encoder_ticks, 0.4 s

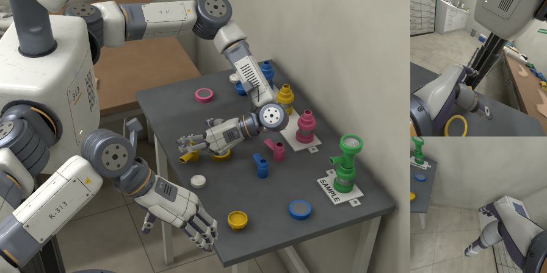R joints 114 89 -83 135 85 -86 47, 401 -330 319, 0 0 -100, 100 0 0, 96, tips 15 -12 123, 21 106 124, 4 106 125, -13 107 122, -28 104 102. L joints 83 33 -117 82 144 -102 -58, 343 198 95, -76 45 -46, 51 86 0, 96, tips 15 12 123, 23 -103 125, 7 -106 125, -10 -40 66, -22 -40 59. Torso joints 741. Base. Camera 561 -1046 1186, -11 74 -66, 99 14 -1
3343,3056,1101,3587,3017,1073,2582,96,15,-12,123,21,106,124,4,106,125,-13,107,122,-28,104,102,2994,2426,721,2979,3683,889,1392,96,15,12,123,23,-103,125,7,-106,125,-10,-40,66,-22,-40,59,741,0,0,2048

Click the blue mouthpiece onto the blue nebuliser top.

3343,3055,1101,3588,3017,1072,2583,96,15,-12,123,21,106,124,4,106,125,-13,107,122,-28,104,102,3025,2459,754,2991,3693,911,1407,69,15,-8,125,24,-88,125,7,-89,125,-10,-40,66,-22,-40,59,741,0,0,2048
